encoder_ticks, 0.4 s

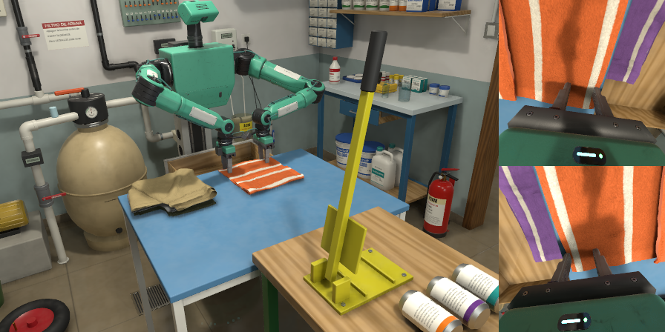R joints 94 19 -125 113 -101 57 7, 443 -56 836, 0 0 -100, 100 -1 0, 44. L joints 63 41 -90 119 63 -85 -11, 444 141 836, 1 1 -100, -100 0 -1, 44. Torso joints 674. Base. Camera 1970 -732 1586, -81 42 -41, 48 88 -5
3117,2264,621,3336,898,2702,2125,44,2764,2510,1024,3396,2761,1079,1926,44,674,0,0,2048

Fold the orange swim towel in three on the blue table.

3115,2264,620,3333,897,2701,2123,36,2761,2510,1023,3394,2758,1082,1924,36,674,0,0,2048
